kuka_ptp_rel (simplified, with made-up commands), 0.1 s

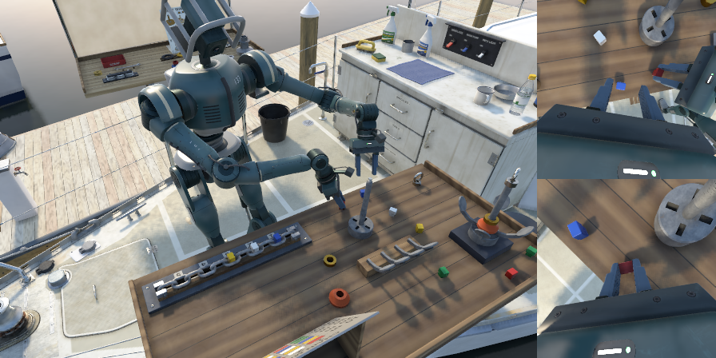R joints 65 -9 -76 58 -132 66 25, 551 161 30, 36 30 -88, 65 -76 1, 23. L joints 52 45 -38 91 -114 87 -8, 566 265 119, 33 -25 -91, -61 -79 0, 46. Torso joints 428. Base. Camera 1070 -621 913, -58 50 -64, 67 74 -3

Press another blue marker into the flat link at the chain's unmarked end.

R: PTP_REL {A1 0.64, A2 0.57, A3 0.45, A4 0.84, A5 1.34, A6 0.48, A7 -2.01}
R: GRIP(0.0)
L: PTP_REL {A1 -1.04, A2 -0.07, A3 -0.30, A4 -0.58, A5 -0.46, A6 -1.40, A7 -0.59}
